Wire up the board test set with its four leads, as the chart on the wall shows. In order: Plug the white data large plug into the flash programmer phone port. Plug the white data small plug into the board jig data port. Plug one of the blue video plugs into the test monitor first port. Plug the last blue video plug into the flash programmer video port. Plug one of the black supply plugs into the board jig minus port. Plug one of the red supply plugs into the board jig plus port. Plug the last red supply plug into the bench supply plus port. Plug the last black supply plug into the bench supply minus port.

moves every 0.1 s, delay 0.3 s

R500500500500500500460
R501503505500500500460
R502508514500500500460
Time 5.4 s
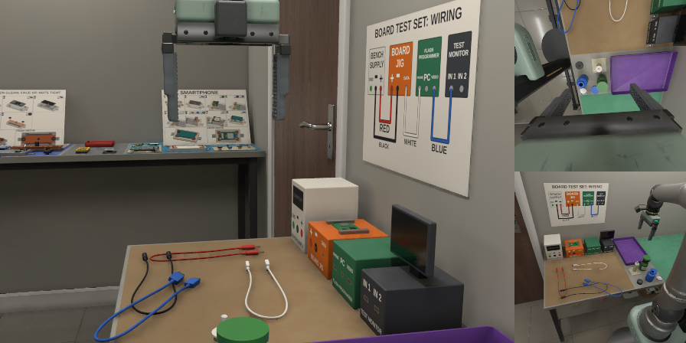C509 R492511400500600500598500519110e404434406

R503516526500501500460
R504524538500502500465
R506528545
R506529547500501500500
R506529548
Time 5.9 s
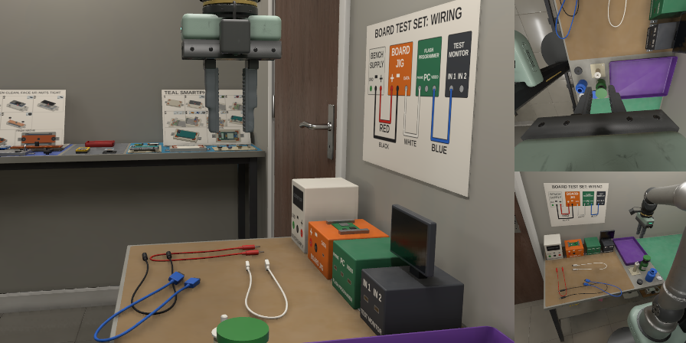C509 R494516408500600500598500518018e405434407

R506529548500502499500
R506529548
R505528547501501500500
R506528548501501500500
R506529548500502500500
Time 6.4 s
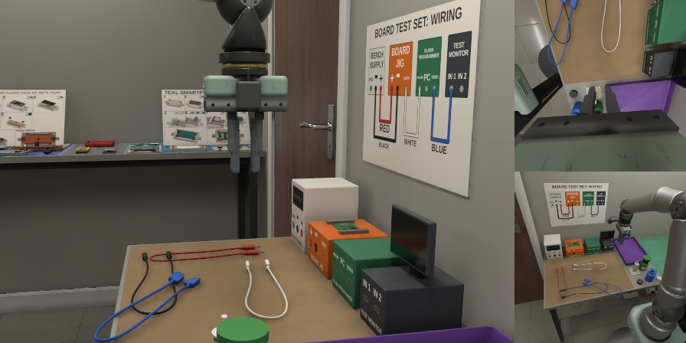C509 R497532434500600499599500515017e415437414

R506529547
R506529547501501499500
R505529547501502499500
R506529548
R506529548500501500500
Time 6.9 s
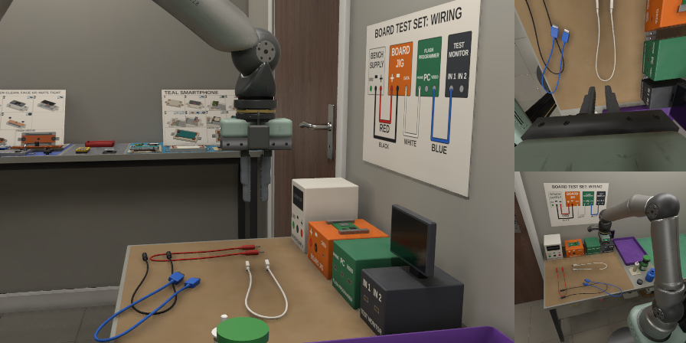C509 R501549461500600499599501512017e429444426

R506529547500501500500e520527527
R506529547501502500500
R506528545
R504527540500501499500
R504525532500501499500
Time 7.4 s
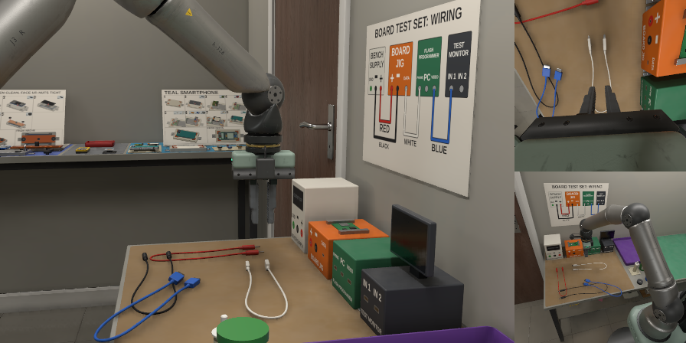C509 R504565487499600499600501509017e440457442

R503520523
R502512513501501500500
R501506507
R501503503
R500501502
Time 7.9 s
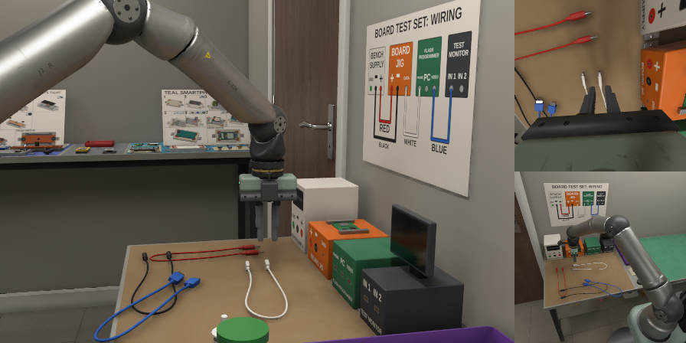C509 R506578505500600500600500507017e447473455

hold
hold
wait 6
R499505498500500492500
R497511496501500484500
R495512496501500481500
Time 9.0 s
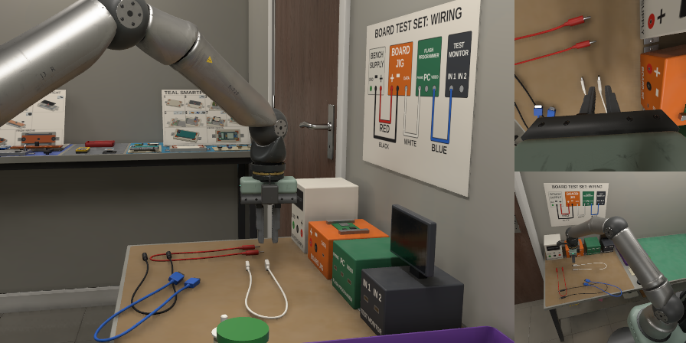C509 R507579507500600500600500507017e447475456

R497512495501500480500
R496511495501500481500
R496510496501500482500
R498509498501499489500
R499508500
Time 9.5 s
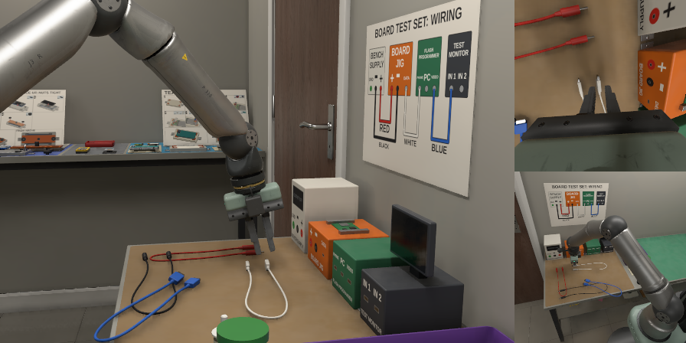C509 R505585505527596501596473507017e436469461

R502508499
R500508500
R503505500
R506504500
R507505500
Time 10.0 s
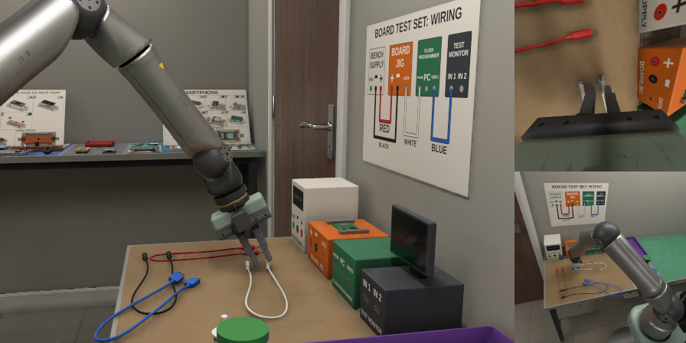C509 R505590504542591503590458507017e427470469

R505506500499500502500
R503506500499501508500
R502506500498501516500
R503503499498500519500
R503502500499500519500
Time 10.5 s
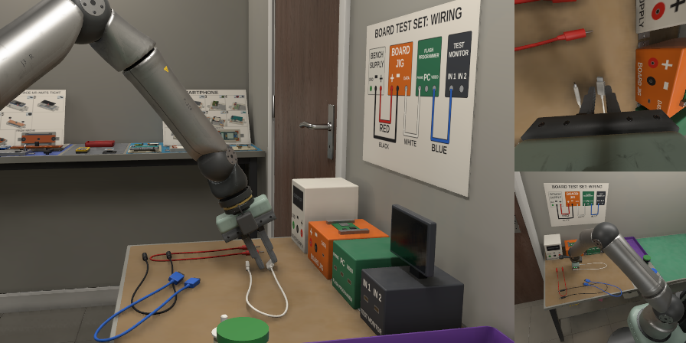C509 R507590504542591503590458507018e430471469

R501501500499500519500
R501500500499500518500
R500500500500500511500
R500500500500500504500
hold
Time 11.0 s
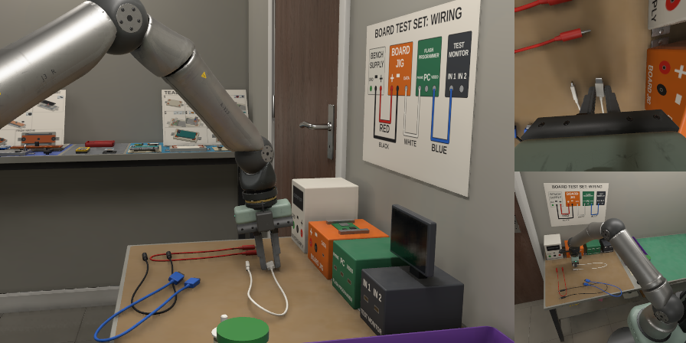C509 R508592504510599500599490507017e448477458

hold
hold
R500500500500500500491
R500500500500500500491
R500500500500500500492
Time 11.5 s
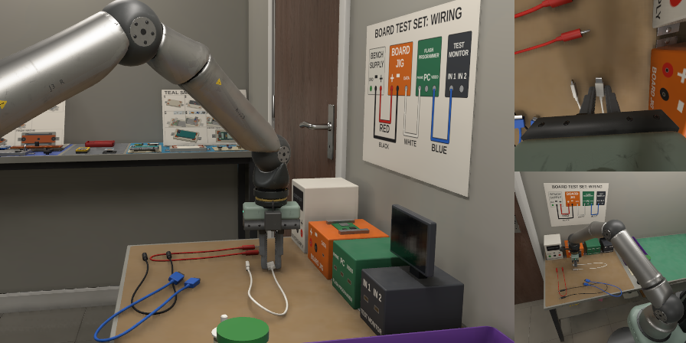C509 R508592504500600499600500507018e452481456

hold
R500501500
R500503500
R500505500
R500507500
R500509500
R500508500
R499506500
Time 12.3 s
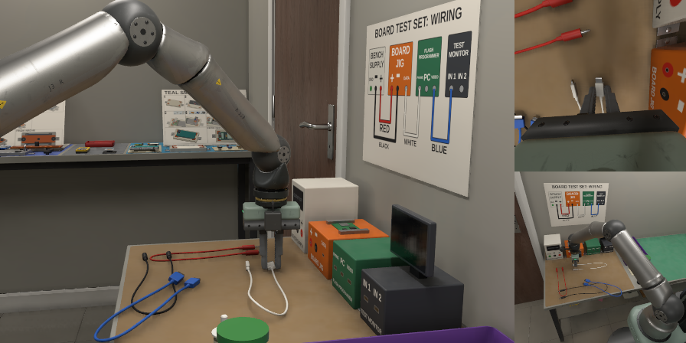C509 R508592504500600500600500507016e452481456

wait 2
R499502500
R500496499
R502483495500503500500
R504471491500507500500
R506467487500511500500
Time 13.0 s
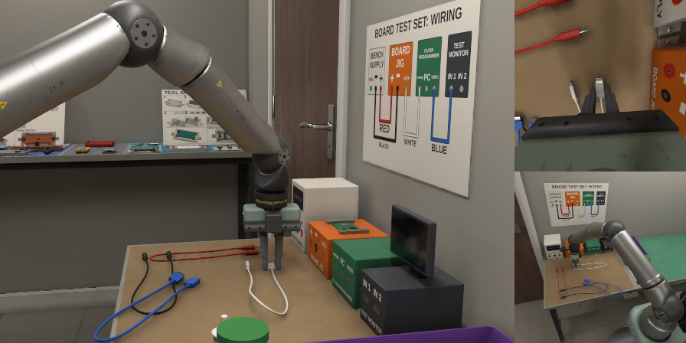C509 R508593504500600500600500507015e453481456

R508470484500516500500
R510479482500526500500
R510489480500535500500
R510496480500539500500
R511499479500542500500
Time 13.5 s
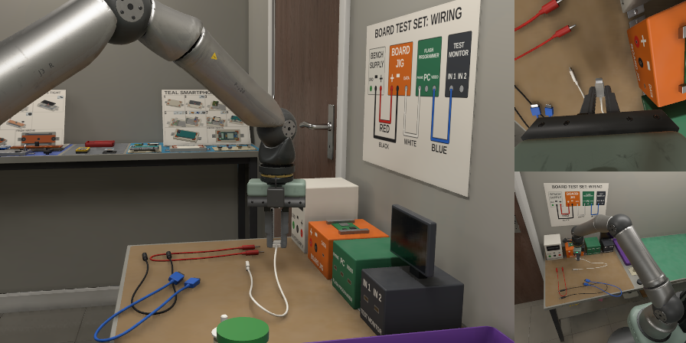C509 R512578497501600500599499484016e449473452

R511501478500543500500
R511501478500542500500
R512502477501538500500
R513505477501532500500
R514509480500522500500
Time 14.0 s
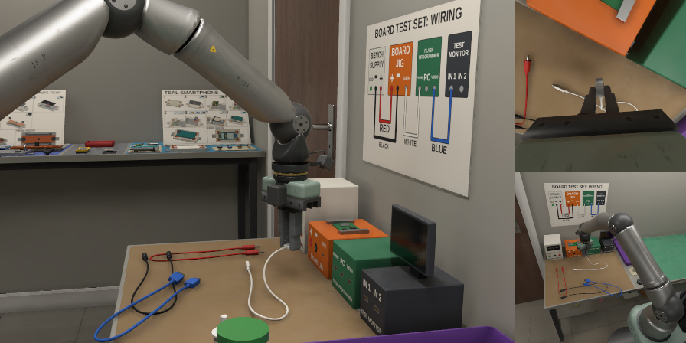C509 R517576486500600500559499419015e448471451

R515513485500512500500
R515513493500505500500
R514511499
R510507502
R506503501500500499500
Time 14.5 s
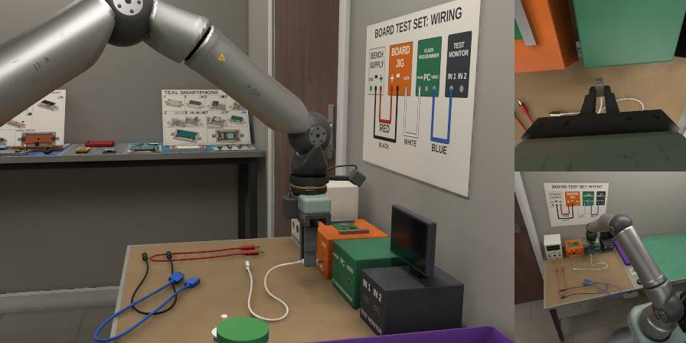C509 R525581475500600500518500402015e451474451

hold
hold
hold
R502500501502500501500
R503500502503500501500
R504500501503500501500
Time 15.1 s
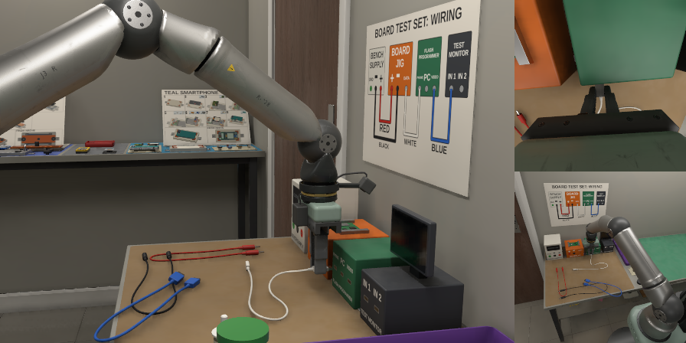C509 R529583475501600500517500401015e454478451

R504500501
R506500501
R507500502
R509500502
R511500502
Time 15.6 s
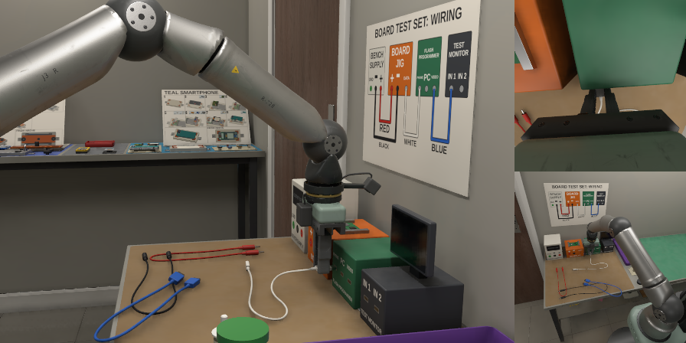C509 R530584476499600504517504402015e456479449

R512500502
R511500502
R511500502
hold
R507500501
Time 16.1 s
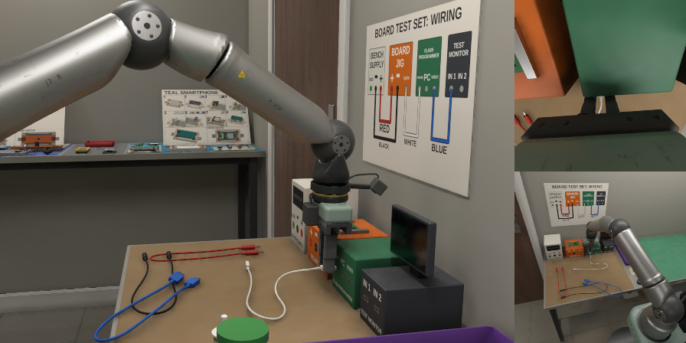C509 R532583477497600503517504402015e458483449

R504500501
R502500500
R501500500
hold
hold
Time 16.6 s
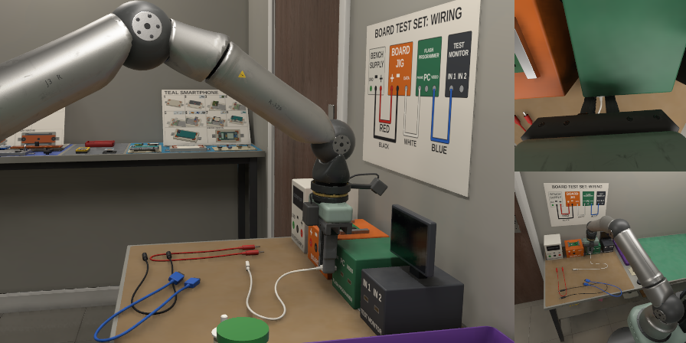C509 R533583477498600503517504402015e458482449

R500500500500500499512
hold
hold
hold
R500498499
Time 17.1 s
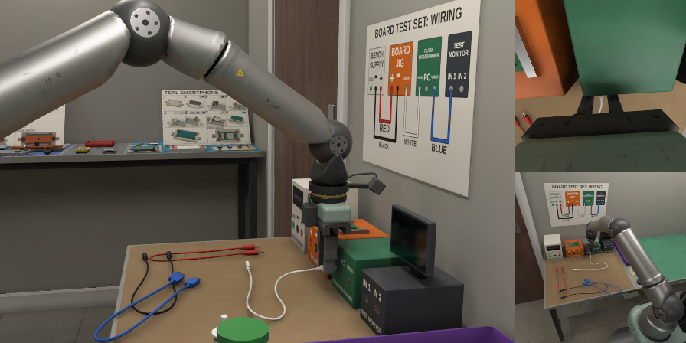C509 R532583477500600504517504402027e457481449

R499494499
R495486500
R488478502500498500500
R479476507500492500487
R468483516500483500500
R465491523499473500500
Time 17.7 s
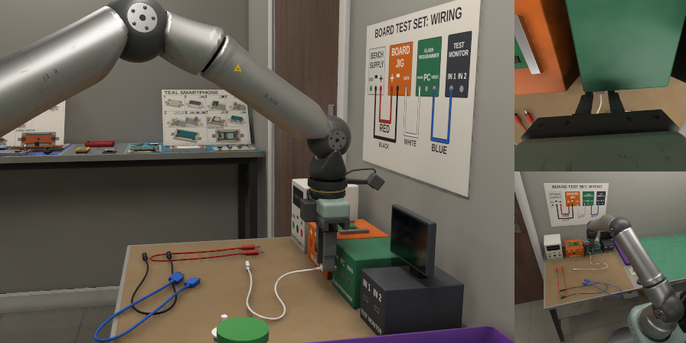C509 R532580477500600504517504402027e456479449

R468496527498464500500
R472500527498458500500
R473502528499456500500
R475502527499456500500
R476502527499456499500
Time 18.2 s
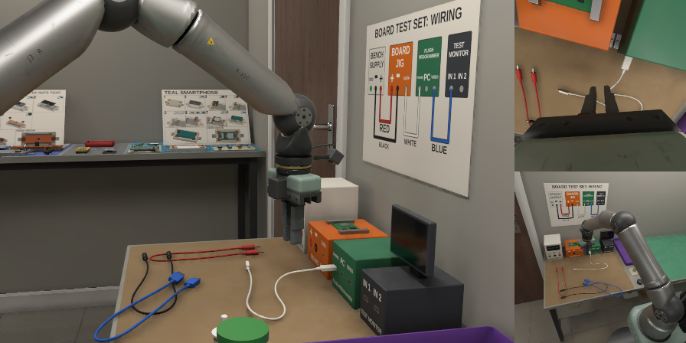C509 R516572486499600503555503417014e446468450

R477506525500461499500
R479512522500469499500
R484514516500479500500
R489511511500489500500
R495508505500495500500
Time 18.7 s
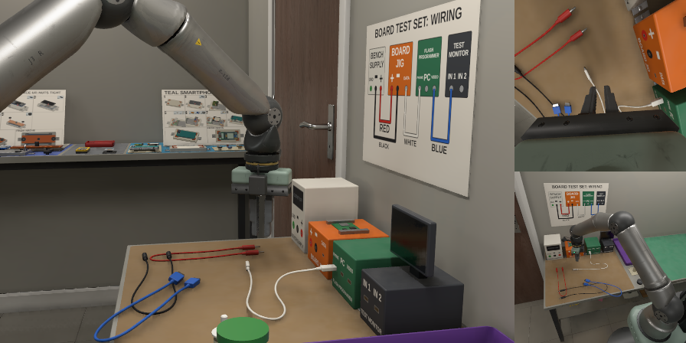C509 R502574501499600500599501484014e443467452

R497505503500497500500
hold
hold
R500500500
hold
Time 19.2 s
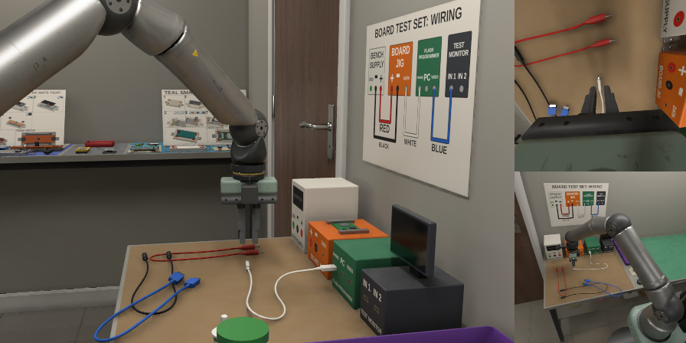C509 R497580507500600500600500507014e443469455

hold
R501505498500500508500
R502510497499500516500
R503514495498500519500
R501513496499500519500
R502512496499500519500
R503512496499500517500
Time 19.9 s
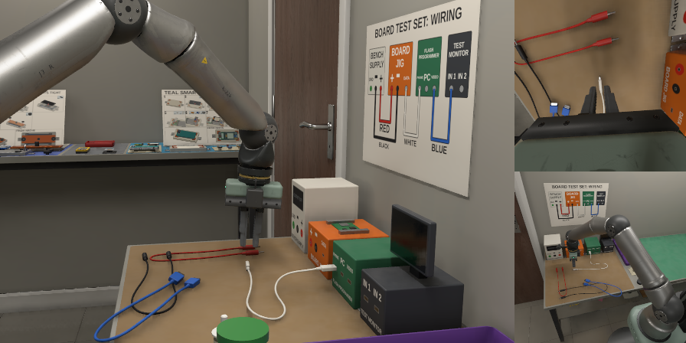C509 R497582506488599499599512507014e449474454

R501511498499500510500
R500509499
R499508501500500501500
R500508500
R498505500
